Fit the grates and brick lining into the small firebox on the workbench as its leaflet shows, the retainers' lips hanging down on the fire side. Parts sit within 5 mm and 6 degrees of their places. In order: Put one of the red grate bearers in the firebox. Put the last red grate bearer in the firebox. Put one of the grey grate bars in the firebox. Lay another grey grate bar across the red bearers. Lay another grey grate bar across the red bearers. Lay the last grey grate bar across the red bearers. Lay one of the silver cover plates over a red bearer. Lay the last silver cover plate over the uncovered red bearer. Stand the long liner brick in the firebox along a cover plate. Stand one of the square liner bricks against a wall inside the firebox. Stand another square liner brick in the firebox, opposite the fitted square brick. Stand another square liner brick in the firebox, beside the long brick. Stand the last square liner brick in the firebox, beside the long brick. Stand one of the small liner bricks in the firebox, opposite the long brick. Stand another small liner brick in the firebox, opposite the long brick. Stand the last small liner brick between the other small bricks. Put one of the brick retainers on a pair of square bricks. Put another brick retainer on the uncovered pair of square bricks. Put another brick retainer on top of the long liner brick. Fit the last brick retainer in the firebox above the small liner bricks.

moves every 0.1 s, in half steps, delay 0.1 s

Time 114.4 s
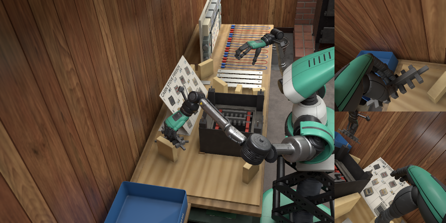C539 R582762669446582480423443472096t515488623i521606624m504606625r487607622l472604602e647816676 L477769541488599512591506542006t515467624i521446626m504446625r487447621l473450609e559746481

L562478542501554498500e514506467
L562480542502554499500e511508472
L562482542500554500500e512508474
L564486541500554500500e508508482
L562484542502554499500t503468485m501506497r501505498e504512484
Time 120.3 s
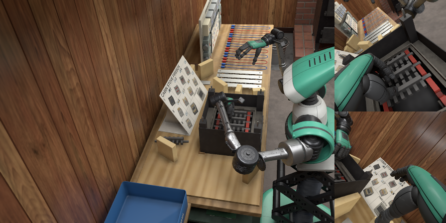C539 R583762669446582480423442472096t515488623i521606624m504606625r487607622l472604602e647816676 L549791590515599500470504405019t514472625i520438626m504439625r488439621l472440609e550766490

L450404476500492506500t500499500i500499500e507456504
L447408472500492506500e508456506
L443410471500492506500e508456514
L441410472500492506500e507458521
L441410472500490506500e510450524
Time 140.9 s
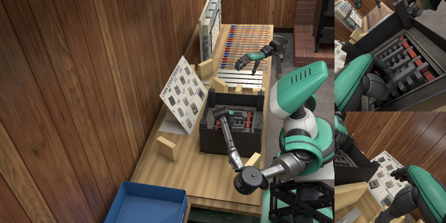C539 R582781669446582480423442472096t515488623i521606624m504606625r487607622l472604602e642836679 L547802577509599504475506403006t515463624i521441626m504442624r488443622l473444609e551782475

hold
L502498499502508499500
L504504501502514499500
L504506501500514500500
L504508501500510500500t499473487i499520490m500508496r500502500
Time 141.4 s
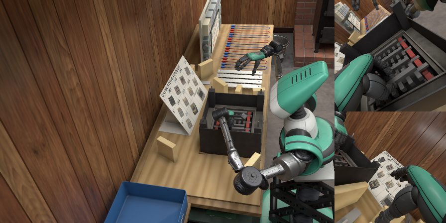C539 R583781669446582480423442472096t515488623i521606624m504606625r487607622l472604602e642836679 L548803577509599505470507405006t516462623i521441626m504442624r488443622l473444609e550783475

L502508499500506500500
L502510499
L501508498r500504499
L502508499
L502504499
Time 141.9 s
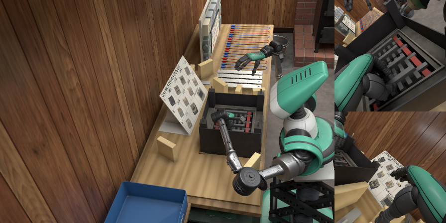C539 R582781669446582480423442472096t515488623i521606624m504606625r487607622l472604602e642836679 L548807577510599504465507406006t514463623i518441625m504442624r487443623l473444609e550785476

L502502499
hold
hold
hold
Rr500499500
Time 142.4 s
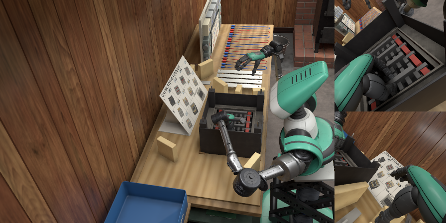C539 R582781669446582480423442472096t515488623i521606624m504606625r487607622l472604602e642836679 L548809577510599504465507406006t514463623i518442625m504442624r487444623l473444609e550786475

Ri501500500m501500500r500480501l501492504
Ri502500500m502500500r501448487l503463506
Ri502500500r502437457l507439486
Rr502458447l506447460
Rr502486461l505473456
Rr501499487l501496474
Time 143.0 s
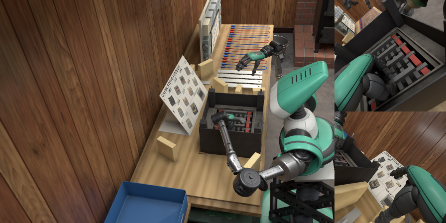C539 R582781669446582480423442472096t515488623i523606624m506606625r489540583l478543590e642836679 L548809577510599504465507406006t514463623i518442625m504442624r487444623l473444609e550786475

Rr500500498l500500491
R502500499500498500500t500502501i501494501m500497500r500500497l500501495 L502500499t500479491i502516493m501505498
R501502496501490496500t500508501i501489501m500492500 L502498499t500493498i501505499m500502500r500501500
R498506494504482491500t500511501i500486501m500488500 L502492499t500501500i499499500m500499500r500499500l500499500
R496510491507472486500t500512501i500488500m500488500l500500499 L502478499t500501500i499499500m500499500r500498500l500498500
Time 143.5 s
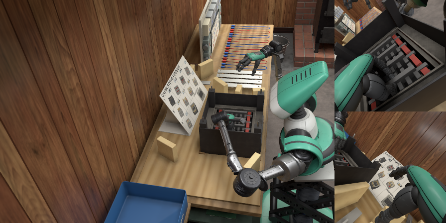C539 R583781668448582479423443469095t515491624i524599625m506603625r490540567l479539561e642836679 L548809577509599504466507406007t514464624i520441625m504442624r487444623l473444609e550786475

R493514487510464483500t500512500i500489500m500488500 L502458499t500501499i499498499m500498499r500498500l500497500
R492518486512458482500t500512500i500489500m500488500e523454523 L501436498500498500500t500501500i499497500m500497500r500497500l500497500e502470508
R492520484515456479500t500512500i500488500m500488500e529444525 L500420492502496499500t500507500i500494500m500494500r500491499l499491500e507464502
R491520482518454481500t500512500i500488500m500488500e519440524 L496410470506488498500t501506501i502496501m500496501l500492500
R491520482518452483500t500511500i500488500m500488500 L492412446510480497500m500497501l500493500
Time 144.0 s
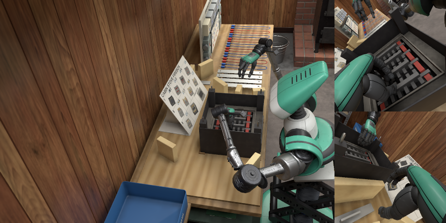C539 R581786665470592474431460440057t515510624i524580626m506583625r490540566l479539560e646826684 L548796576510599505467508406014t514467624i518437625m504438624r487439623l473439609e550780476

R491520480519452485500t500510500i500487500m500488500 L490424422514472498500i502499500r500499500
R490522478521452486500t500509500i500494500m500488500 L489440408516468500500
R493528479524454488500t500510500i500495500m500495500 L489454402518464499500
R495532481524454490500t500504500m500495500 L489462400519464501500m500499500
R496536485523458494500t500504500e547372498 L488468398517464502500
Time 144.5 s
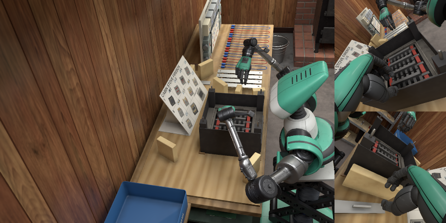C539 R580792660493599484461483410025t515525625i524565626m506566625r490540566l479539560e648807689 L545778557507598520492521402022t515472624i520435625m504435625r487434622l473432609e563781459

R497538488520464497500t500503499i500498499m500497499e542372487 L488472398517464502500
R497538490514470498500t500508498i499496499m500496499r500501498l500500498 L490474397517464504500
R496536493510478497500t500502500i500501500m501500500r500501500l501500500 L489476395516464506500
R498520499i500501500 L488476398517462508500
Rr500500501l500500501 L488476400517462508500
